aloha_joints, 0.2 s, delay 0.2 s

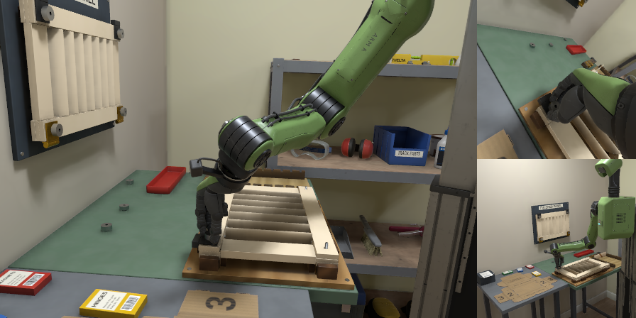R joints -1 33 91 -108 118, 333 -465 62, 1 -1 -100, -53 -85 1, 19, tips 16 25 125, 24 58 126, 6 60 126, -10 40 66. Torso joints 859. Base. Camera 854 -70 364, -82 -53 -23, -55 83 4
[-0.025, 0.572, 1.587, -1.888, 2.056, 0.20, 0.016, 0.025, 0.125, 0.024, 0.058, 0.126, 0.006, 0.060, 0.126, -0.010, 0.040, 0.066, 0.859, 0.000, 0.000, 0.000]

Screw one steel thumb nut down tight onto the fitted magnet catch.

[-0.026, 0.568, 1.581, -1.882, 2.054, 0.01, 0.018, 0.058, 0.112, 0.020, 0.042, 0.119, 0.005, 0.044, 0.117, -0.010, 0.040, 0.063, 0.859, 0.000, 0.000, 0.001]
